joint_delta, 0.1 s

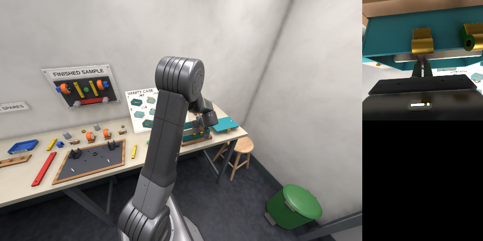R joints 59 38 84 57 39 -89, 433 -451 69, 70 -12 -70, 17 98 0, 5. Torso joints 408. Base. Camera -94 -44 613, 69 -38 -61, -48 -87 0

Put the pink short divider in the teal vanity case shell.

R500506502507496490495 B500500500
